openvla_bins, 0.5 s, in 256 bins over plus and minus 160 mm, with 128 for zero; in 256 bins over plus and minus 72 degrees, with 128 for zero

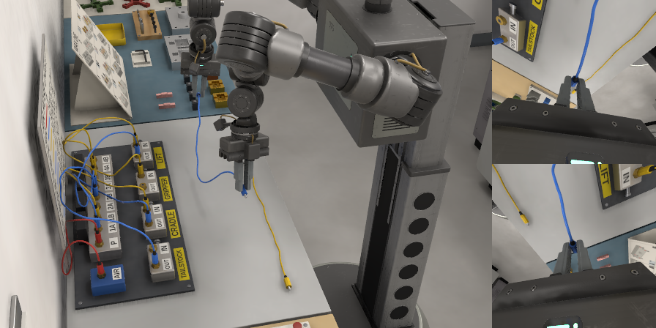R -138 -209 1916, -10 76 64, -99 -3 -12, 12. L -7 50 1572, -3 95 31, 85 -14 51, 12. Base. Camera 1135, 1 -81 -59

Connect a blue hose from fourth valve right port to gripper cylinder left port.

64 115 75 96 134 134 1 70 78 124 152 102 137 1 128 128 128
